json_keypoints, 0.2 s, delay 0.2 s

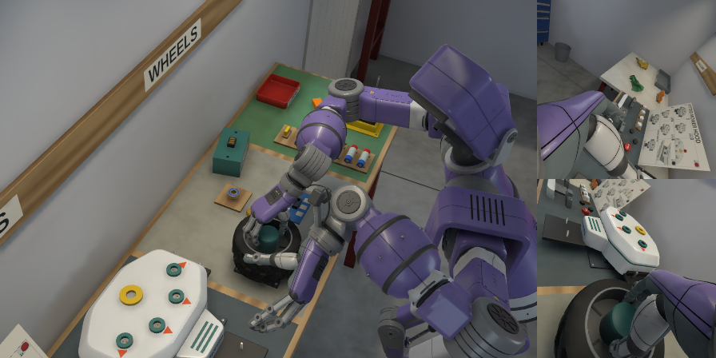R 483 76 968, -1 0 -100, 81 58 0, 52, tips 15 12 125, 24 80 126, 6 79 126, -10 41 66. L 456 441 1249, 86 14 -49, 31 -91 28, 96, tips 15 12 123, 21 -106 124, 4 -106 125, -13 -107 122. Base. Camera 369 1076 2149, 9 -71 -70, -98 -19 7
{"right": {"points": [483.4, 75.2, 1088.0, 453.3, 54.7, 968.1, 512.0, 96.6, 967.9], "thumb": [15.3, 12.2, 124.7], "index": [23.5, 79.6, 125.7], "middle": [6.2, 78.9, 125.6], "ring": [-10.0, 40.6, 66.3]}, "left": {"points": [353.5, 424.1, 1308.6, 474.2, 387.9, 1265.3, 438.7, 493.5, 1233.1], "thumb": [15.0, 12.0, 123.1], "index": [21.1, -105.7, 124.2], "middle": [4.0, -106.2, 125.3], "ring": [-12.6, -106.9, 121.5]}, "base": [0.0, 0.0, 0.000]}

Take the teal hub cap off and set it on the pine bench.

{"right": {"points": [482.9, 75.2, 1092.0, 462.9, 61.9, 972.1, 501.3, 89.4, 972.0], "thumb": [16.2, 34.7, 120.7], "index": [22.6, 66.5, 123.7], "middle": [6.2, 69.2, 122.5], "ring": [-10.0, 40.6, 64.3]}, "left": {"points": [353.3, 424.0, 1308.6, 474.0, 387.8, 1265.3, 438.5, 493.4, 1233.2]}, "base": [-0.3, -0.1, 0.000]}
